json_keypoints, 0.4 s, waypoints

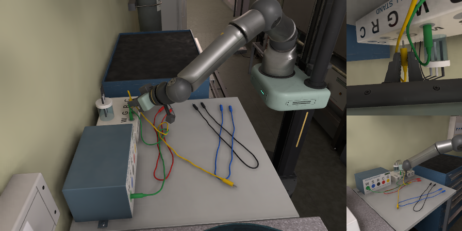R 695 292 97, 71 -53 -48, 60 80 0, 11. Camera 589 1093 587, -4 -82 -57, -100 7 -3
{"arm": {"points": [610.8, 355.4, 154.1, 686.3, 280.1, 97.1, 704.7, 304.8, 97.1]}}

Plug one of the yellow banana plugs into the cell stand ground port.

{"arm": {"points": [611.7, 355.1, 147.9, 690.1, 283.6, 91.0, 702.1, 299.6, 91.0]}}
